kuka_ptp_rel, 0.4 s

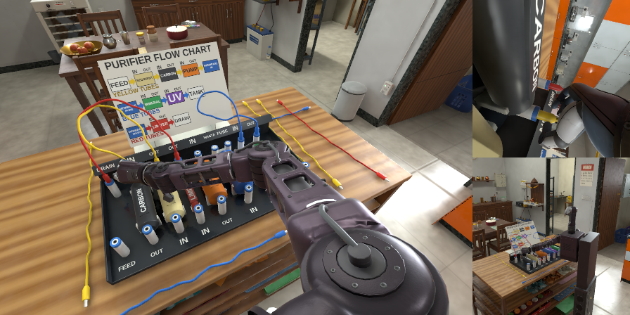R joints 60 35 -85 81 -15 -24 23, 666 -100 102, 85 -25 -47, 33 94 11, 16, tips 14 19 91, 14 59 91, 5 36 63, -8 34 57, -18 32 50. Torso joints 753. Base. Head -41 46. Camera 113 -55 615, 53 -45 -72, -65 -76 0

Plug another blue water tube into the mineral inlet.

PTP_REL {A1 5.02, A2 4.32, A3 -4.16, A4 13.75, A5 6.59, A6 -9.86, A7 -0.87}
GRIP(16.0)
